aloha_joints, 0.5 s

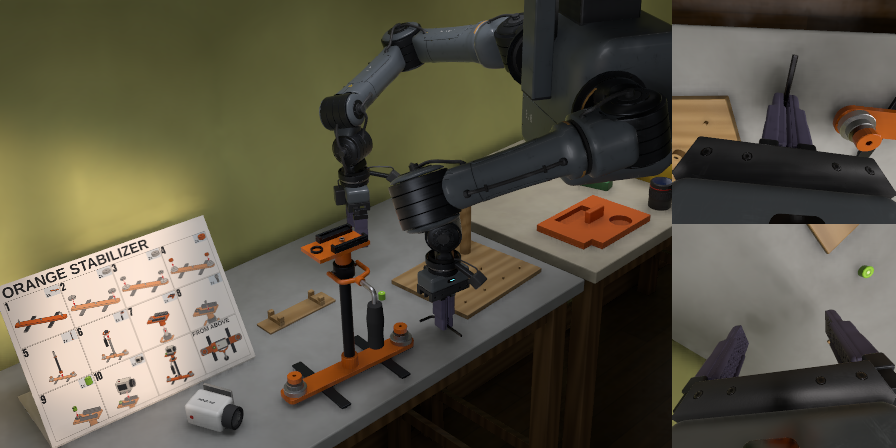R joints 71 60 -90 112 -78 -15 140, 395 -309 104, 0 0 -100, 0 100 0, 94. L joints 78 2 -118 106 -66 -19 126, 275 -15 32, 0 0 -100, 92 39 0, 5. Torso joints 515. Base. Camera 671 1467 1049, -11 -88 -46, -99 16 -6
[1.357, 0.027, -2.051, 1.854, -1.160, -0.337, 2.206, 0.05, 1.231, 1.056, -1.567, 1.963, -1.360, -0.265, 2.451, 1.00, 0.515, 0.000, 0.000, 0.000]

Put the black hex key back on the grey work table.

[1.319, 0.024, -2.078, 1.809, -1.126, -0.361, 2.165, 0.05, 1.231, 1.056, -1.568, 1.964, -1.360, -0.265, 2.451, 1.00, 0.516, 0.000, 0.000, 0.000]
